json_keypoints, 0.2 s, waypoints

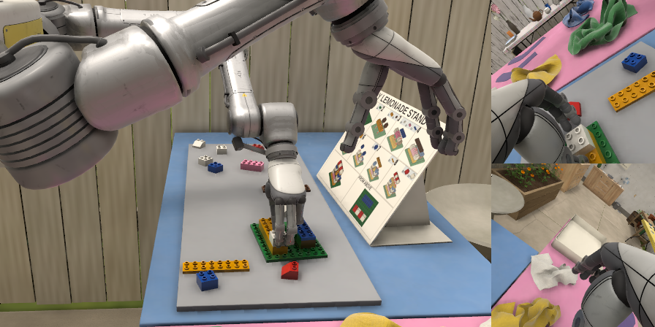R 689 -400 351, 0 0 -100, 100 0 0, 104, tips 9 -10 133, 25 112 135, 7 113 135, -11 113 131. L 601 -86 60, 0 -1 -100, -12 99 -1, 42, tips 14 -22 134, 26 -80 135, 7 -80 135, -11 -44 65. Base. Camera 447 -998 538, 9 94 -34, 100 -8 2
{"right": {"points": [689.7, -399.9, 471.2, 627.6, -399.8, 351.4, 751.3, -399.7, 351.1], "thumb": [8.8, -10.0, 133.1], "index": [24.9, 112.3, 134.9], "middle": [6.5, 112.7, 135.3], "ring": [-11.4, 113.1, 131.3]}, "left": {"points": [601.3, -84.7, 179.6, 597.6, -54.9, 59.3, 604.9, -116.9, 59.9], "thumb": [13.8, -21.5, 133.9], "index": [25.8, -80.5, 135.4], "middle": [7.1, -79.8, 135.4], "ring": [-10.8, -44.1, 64.5]}, "base": [0.0, 0.0, 0.000]}

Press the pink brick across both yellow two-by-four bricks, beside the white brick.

{"right": {"points": [690.0, -399.7, 470.9, 627.9, -399.6, 351.1, 751.6, -399.6, 350.8]}, "left": {"points": [601.4, -84.1, 184.6, 597.6, -53.8, 64.3, 605.0, -116.6, 64.9], "thumb": [13.7, -20.2, 133.9], "index": [25.8, -79.5, 135.4], "middle": [7.1, -80.0, 135.4], "ring": [-10.8, -43.1, 70.5]}}
